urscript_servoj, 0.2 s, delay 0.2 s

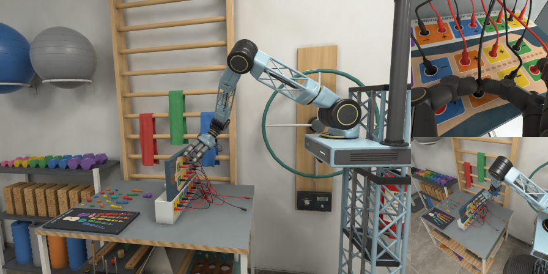R joints -9 55 -49 111 -75 -66 -3, 759 -201 1050, 58 32 -75, 4 91 42, 5, tips 0 -15 158, 30 94 176, 0 12 160, -30 94 176. Torso joints 665. Camera 542 1211 1394, 10 -98 -15, -99 -10 -4
servoj([-0.1488, 0.9553, -0.8515, 1.9419, -1.3074, -1.1545, -0.0479])
rq_move(247)
set_thumb([0.000, -0.015, 0.158])
set_index([0.030, 0.094, 0.176])
set_middle([0.000, 0.012, 0.160])
set_ring([-0.030, 0.094, 0.176])
set_torso([0.665])

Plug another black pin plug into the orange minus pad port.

servoj([-0.1489, 0.9572, -0.8499, 1.9325, -1.3085, -1.1512, -0.0399])
rq_move(255)
set_thumb([0.000, -0.004, 0.151])
set_index([0.030, 0.095, 0.176])
set_middle([0.000, -0.006, 0.149])
